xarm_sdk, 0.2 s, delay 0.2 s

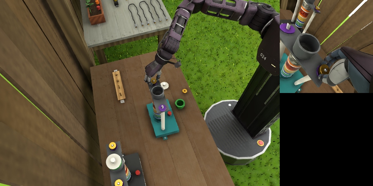R 607 -183 294, 0 0 -100, 100 6 0, 22, tips 12 23 104, 20 56 105, 6 58 105, -8 36 47, -18 35 43. Base. Camera 826 369 1099, -13 -54 -83, -91 39 -10
arm.set_servo_cartesian([606.5, -182.9, 293.8, 180.0, 0.0, 93.3])
arm.set_gripper_position(230)
arm.move_thumb(11.9, 22.5, 104.2)
arm.move_index(20.4, 56.1, 105.3)
arm.move_middle(6.0, 57.8, 105.2)
arm.move_ring(-8.2, 35.6, 47.3)
arm.move_little(-18.2, 34.8, 42.6)
base.move(0.0, 0.0, 0.0)

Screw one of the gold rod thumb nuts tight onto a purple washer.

arm.set_servo_cartesian([606.6, -184.6, 293.9, 180.0, 0.1, 74.6])
arm.set_gripper_position(75)
arm.move_thumb(15.4, 50.4, 93.2)
arm.move_index(17.8, 42.2, 100.2)
arm.move_middle(4.7, 43.1, 99.1)
arm.move_ring(-8.4, 35.0, 47.8)
arm.move_little(-17.9, 34.9, 42.5)
